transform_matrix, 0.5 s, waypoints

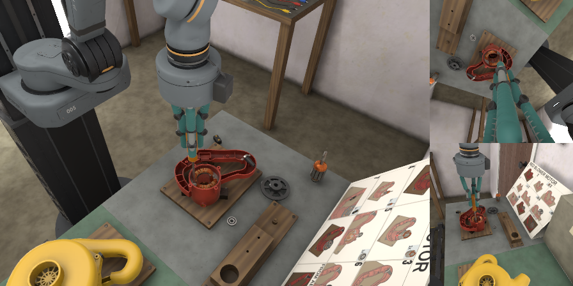R 520 37 204, -1 0 -100, -28 -96 0, 18. Camera 825 -267 670, -43 53 -73, 77 64 2
matrix: 0.959 -0.282 -0.014 0.520 -0.282 -0.959 0.004 0.037 -0.014 0.000 -1.000 0.204; gripper: 0.018

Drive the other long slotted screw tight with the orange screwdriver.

matrix: 0.889 -0.459 -0.009 0.520 -0.459 -0.889 -0.002 0.038 -0.007 0.005 -1.000 0.204; gripper: 0.010
